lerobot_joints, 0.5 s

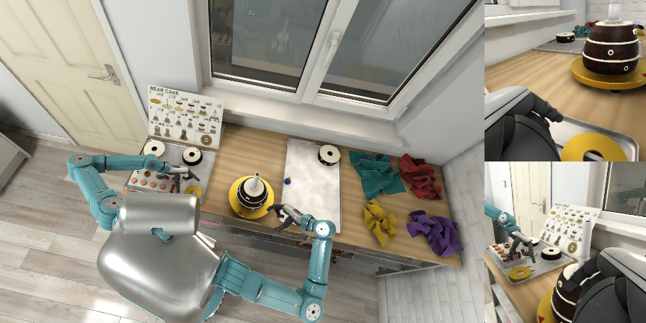R joints 14 66 13 111 124 -84 -8, 364 -292 224, -38 54 -75, 72 69 13, 48, tips 15 4 125, 15 90 125, 6 44 74. L joints 69 72 -87 120 100 -26 10, 395 162 57, -30 -54 -79, -86 50 -2, 71, tips 15 12 123, 16 -104 124, 6 -43 74. Torso joints 259. Base. Camera -2 -239 1263, 47 15 -87, 42 -90 7
{"right_j1.pos": 14.0, "right_j2.pos": 65.7, "right_j3.pos": 13.3, "right_j4.pos": 111.2, "right_j5.pos": 123.5, "right_j6.pos": -84.3, "right_j7.pos": -7.6, "right_grip.pos": 50, "right_thumb_x.pos": 14.9, "right_thumb_y.pos": 4.1, "right_thumb_z.pos": 124.9, "right_index_x.pos": 15.4, "right_index_y.pos": 90.1, "right_index_z.pos": 125.0, "right_middle_x.pos": 6.3, "right_middle_y.pos": 43.5, "right_middle_z.pos": 74.4, "left_j1.pos": 68.8, "left_j2.pos": 71.8, "left_j3.pos": -87.3, "left_j4.pos": 120.1, "left_j5.pos": 100.3, "left_j6.pos": -25.6, "left_j7.pos": 10.4, "left_grip.pos": 74, "left_thumb_x.pos": 14.8, "left_thumb_y.pos": 12.1, "left_thumb_z.pos": 123.0, "left_index_x.pos": 15.6, "left_index_y.pos": -104.1, "left_index_z.pos": 124.3, "left_middle_x.pos": 5.7, "left_middle_y.pos": -43.3, "left_middle_z.pos": 74.1, "t1.pos": 258.9, "forward.pos": 0.0, "left.pos": 0.0, "turn_left.pos": 0.0}

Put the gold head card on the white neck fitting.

{"right_j1.pos": 14.0, "right_j2.pos": 65.7, "right_j3.pos": 13.3, "right_j4.pos": 111.2, "right_j5.pos": 123.5, "right_j6.pos": -84.2, "right_j7.pos": -7.6, "right_grip.pos": 50, "right_thumb_x.pos": 15.0, "right_thumb_y.pos": 4.1, "right_thumb_z.pos": 124.9, "right_index_x.pos": 14.7, "right_index_y.pos": 89.4, "right_index_z.pos": 125.1, "right_middle_x.pos": 6.3, "right_middle_y.pos": 43.6, "right_middle_z.pos": 73.8, "left_j1.pos": 69.7, "left_j2.pos": 68.9, "left_j3.pos": -92.8, "left_j4.pos": 119.8, "left_j5.pos": 93.4, "left_j6.pos": -21.1, "left_j7.pos": 15.7, "left_grip.pos": 74, "left_thumb_x.pos": 14.8, "left_thumb_y.pos": 12.9, "left_thumb_z.pos": 122.9, "left_index_x.pos": 16.1, "left_index_y.pos": -106.2, "left_index_z.pos": 123.3, "left_middle_x.pos": 5.5, "left_middle_y.pos": -43.5, "left_middle_z.pos": 74.9, "t1.pos": 258.8, "forward.pos": -0.1, "left.pos": 0.2, "turn_left.pos": 0.0}
